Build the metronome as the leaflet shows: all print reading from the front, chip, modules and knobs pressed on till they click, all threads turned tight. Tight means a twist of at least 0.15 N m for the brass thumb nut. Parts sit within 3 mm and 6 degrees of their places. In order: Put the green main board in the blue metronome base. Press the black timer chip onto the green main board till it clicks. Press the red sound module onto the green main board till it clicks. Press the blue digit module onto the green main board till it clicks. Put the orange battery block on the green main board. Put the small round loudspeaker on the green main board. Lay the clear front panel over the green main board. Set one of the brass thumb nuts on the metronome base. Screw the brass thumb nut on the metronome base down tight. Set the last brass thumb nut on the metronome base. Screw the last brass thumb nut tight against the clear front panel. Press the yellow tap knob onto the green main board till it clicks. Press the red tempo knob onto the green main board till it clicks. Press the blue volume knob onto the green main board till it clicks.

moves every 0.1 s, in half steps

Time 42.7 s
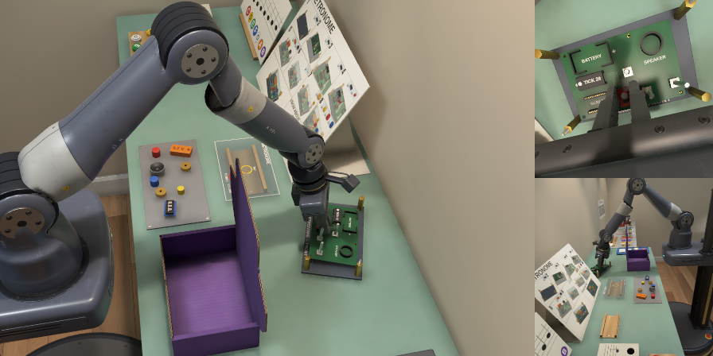C546 R537757463527596496486500401017e476631445

hold
hold
R496502501
R496506501
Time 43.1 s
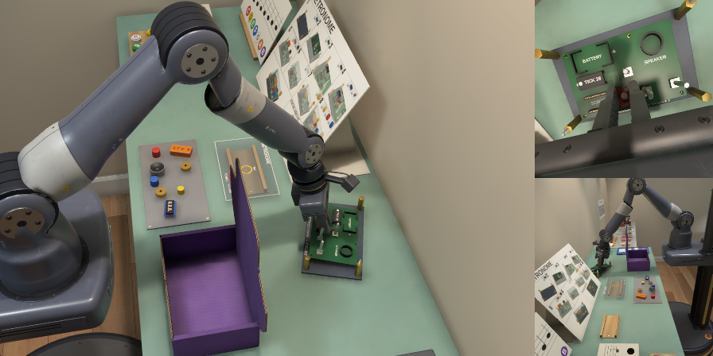C546 R537758463527596496486500401017e476631445

R494508499
R497508499
R497506499
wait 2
R497504499
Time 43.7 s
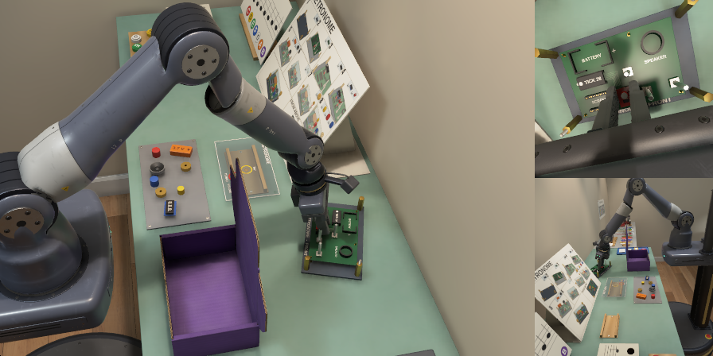C546 R537758463527596496486500401017e476632446

R497502499500500500510
R497502499500500500504
hold
hold
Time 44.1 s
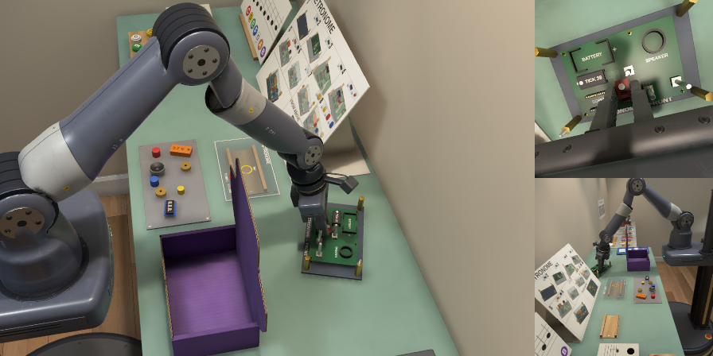C546 R537759463527596496486499401021e476632446

R498496497
R499492498
R499490498
R499492498
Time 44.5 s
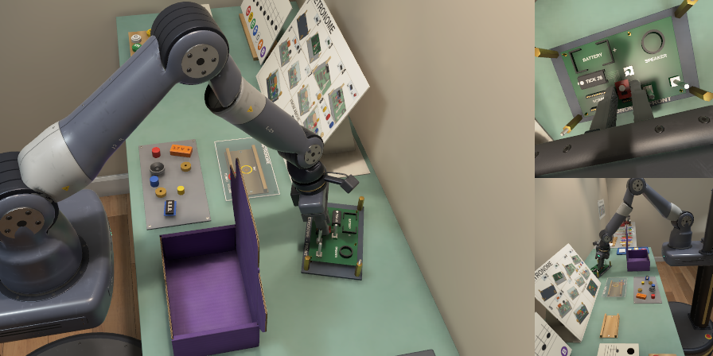C546 R537758463527596496486500401021e476631446

hold
hold
R499498498500500500479
hold
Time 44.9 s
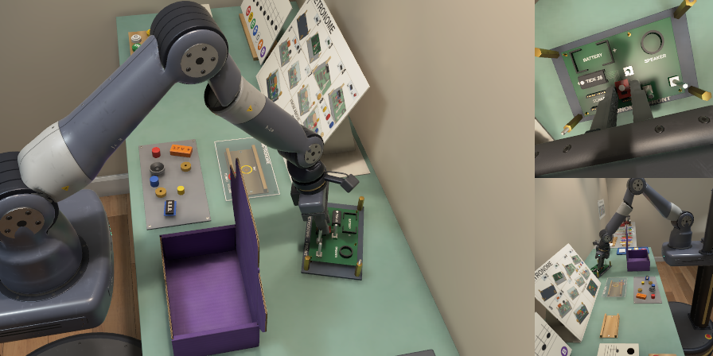C546 R537757463527596496486499401016e476631445

hold
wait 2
R497500499
hold
hold
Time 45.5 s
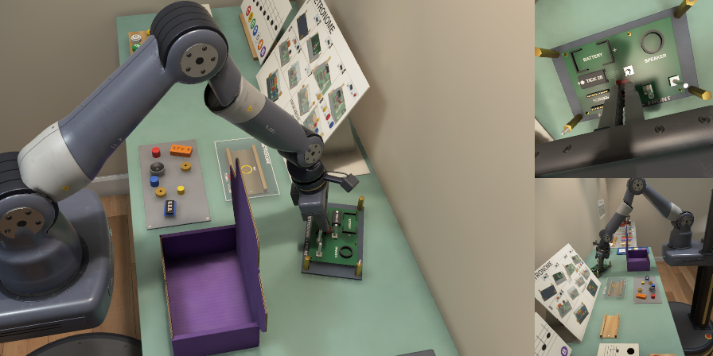C546 R537757463527596496486499401007e475631446

hold
R499490498
R499482498501500502500
R498482497502498506500
R497490495502496511500
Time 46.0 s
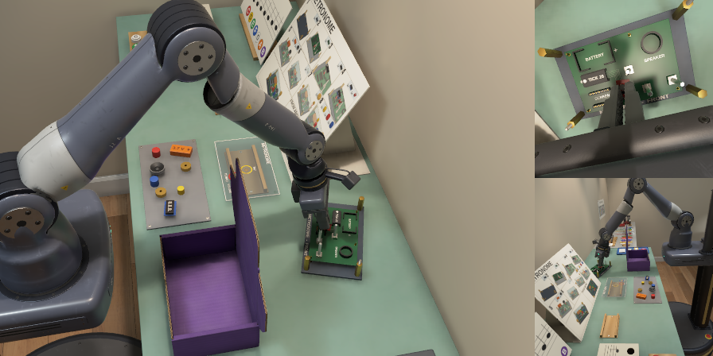C546 R537755463525597496487500401007e475630445

R495496496503492518500
R496498498504490524500
R493500497505490525500
R493500497504490524500
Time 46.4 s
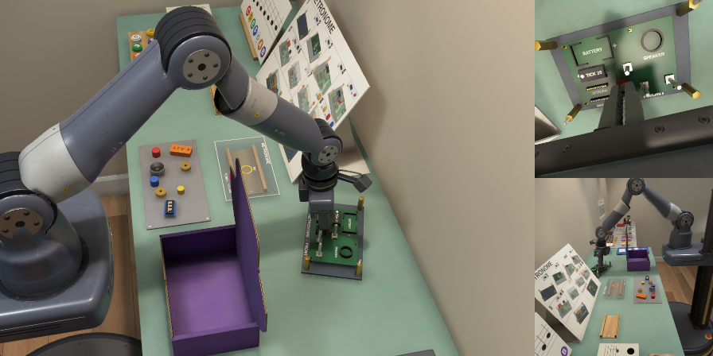C546 R536755463509600500493501400005e477632442

R494498499504490519500
R496502498502492513500
hold
R499500498501500502500
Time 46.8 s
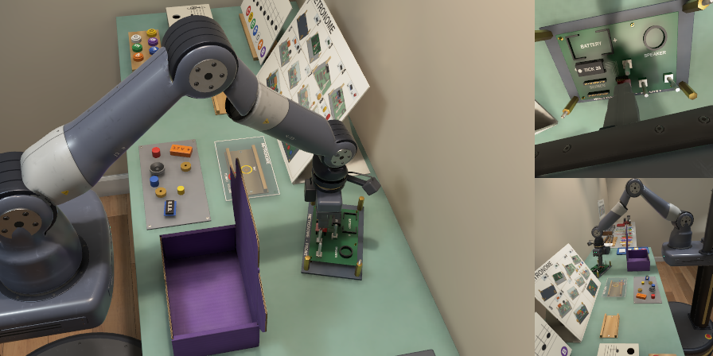C546 R535754463499600502498502400000e479635441

hold
hold
R499494498
R499492498500500500532
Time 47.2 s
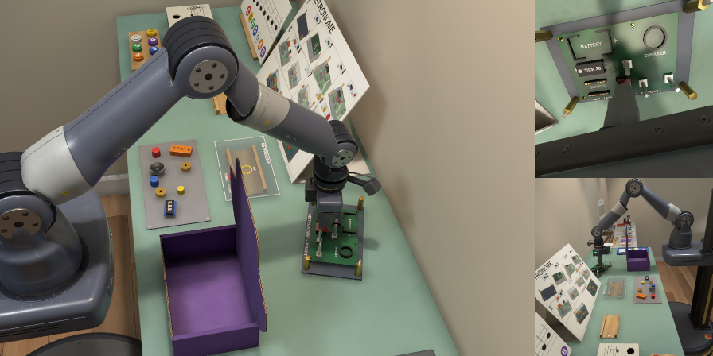C546 R535754463499600503498503400000e480635441

R499492498
hold
hold
hold
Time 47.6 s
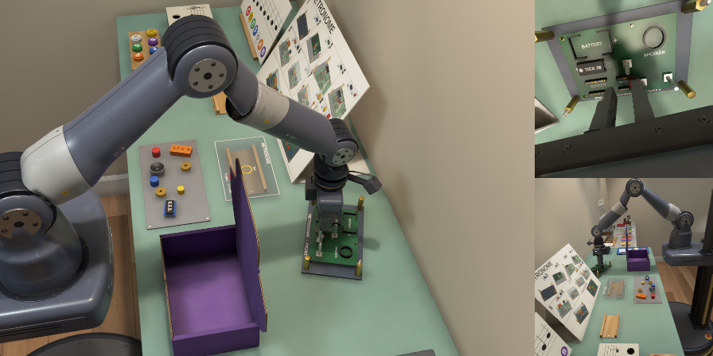C546 R536753463499600503498503400026e479634441

hold
hold
hold
R497500499500500500494
R498496501
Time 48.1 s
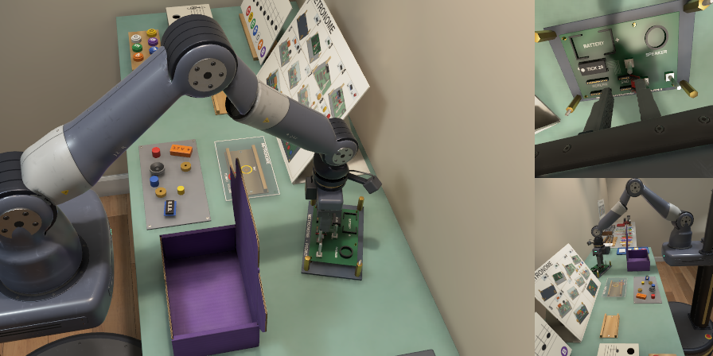C546 R536753463499600503498503400027e479634441

R498482501
R499466498501506502500
R495470496508528509500
R493482493519552516504
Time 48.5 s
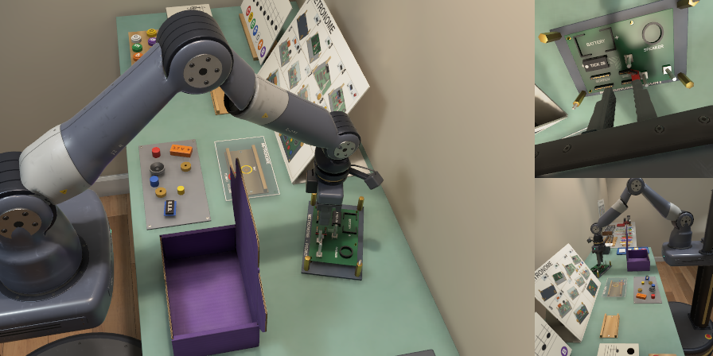C546 R535748463496600505489505401026e478632440

R493490490524564520500
R493492486525568522500
R490498482523570523500
R491500480523570523500
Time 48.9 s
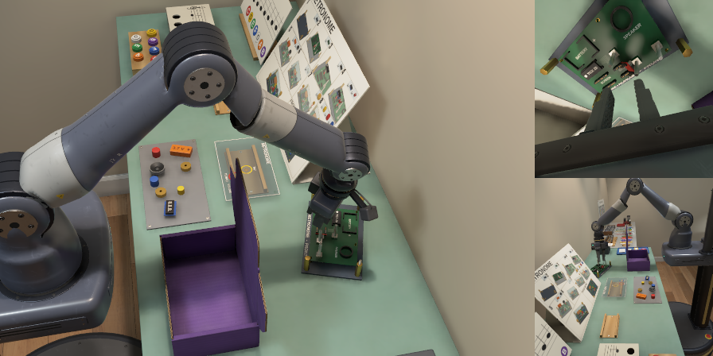C546 R534747461488596526441514421030e480632432

R494502480525568522500
R494506480525570522500
R496508481525570522500
R497510482525568522500
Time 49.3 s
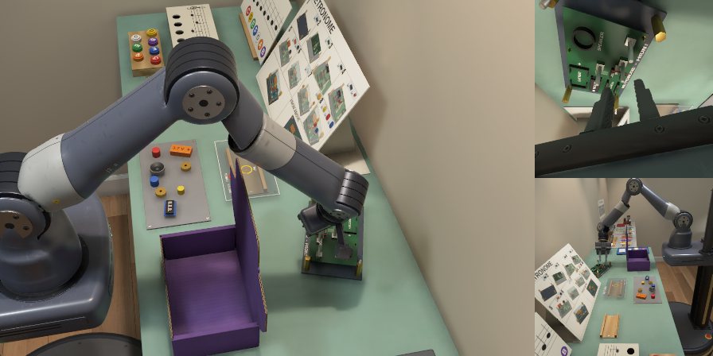C546 R533748457493587548407511465030e482632423

R497512485524568520500
R499514488522564521500
R500516493516546516500
R499518496510528508500
